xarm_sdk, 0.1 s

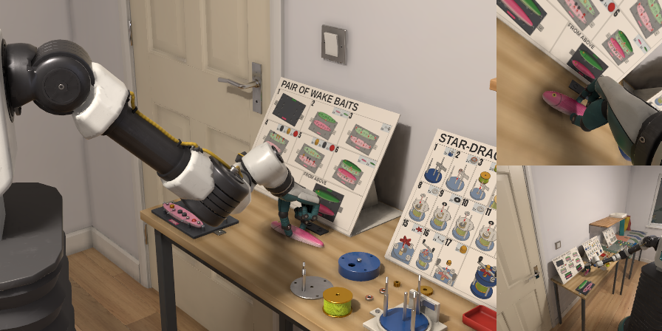R 365 -663 21, 0 0 -100, 43 -90 0, 14, tips 15 26 124, 16 66 125, 7 44 68, -9 40 60, -21 40 54. Base. Camera -1195 -222 837, 91 -19 -38, -22 -98 -2
arm.set_servo_cartesian([364.7, -662.8, 20.7, 179.9, -0.2, 25.7])
arm.set_gripper_position(126)
arm.move_thumb(14.9, 25.5, 124.0)
arm.move_index(15.8, 66.0, 125.0)
arm.move_middle(6.8, 43.6, 68.0)
arm.move_ring(-9.4, 39.9, 60.2)
arm.move_little(-20.7, 39.6, 54.4)
base.move(0.0, 0.0, 0.0)

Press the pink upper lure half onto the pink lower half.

arm.set_servo_cartesian([367.1, -658.3, 50.6, 180.0, -0.1, 25.7])
arm.set_gripper_position(5)
arm.move_thumb(16.0, 35.9, 121.7)
arm.move_index(16.2, 56.6, 122.7)
arm.move_middle(6.7, 43.6, 65.9)
arm.move_ring(-9.5, 39.9, 58.7)
arm.move_little(-20.6, 39.7, 52.8)
base.move(0.1, 0.0, 0.0)
